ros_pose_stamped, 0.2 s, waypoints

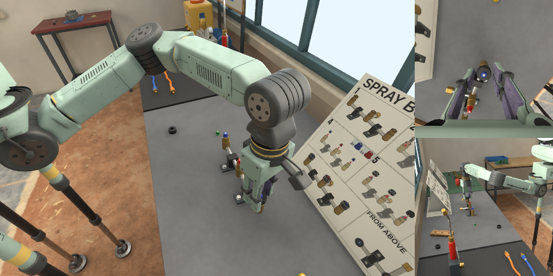R 718 -226 892, 0 0 -100, -93 -38 0, 37. Base. Camera 575 -465 1313, 12 73 -68, 97 -23 -8
pose: {position: {x: 0.7180, y: -0.2258, z: 0.8916}, orientation: {x: 0.830, y: -0.557, z: -0.002, w: 0.001}}
gripper: {position: 0.0373}
base: {forward: 0.0000, left: 0.0000, turn_left: 0.000}

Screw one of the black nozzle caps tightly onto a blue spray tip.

pose: {position: {x: 0.7180, y: -0.2259, z: 0.8911}, orientation: {x: 0.942, y: -0.337, z: -0.001, w: 0.002}}
base: {forward: -0.0001, left: -0.0002, turn_left: 0.000}
